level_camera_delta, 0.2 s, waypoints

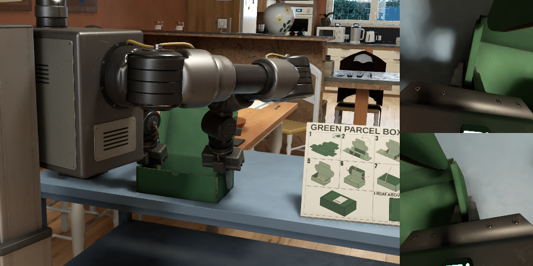R 87 482 1484, 14 91 38, 94 0 -35, 9. L -141 494 1562, 6 94 33, 93 7 -37, 16. Base. Camera 1314, 0 22 98, 100 -2 0

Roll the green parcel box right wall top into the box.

R500514503501500500499 L501514504507498500500 B500500500
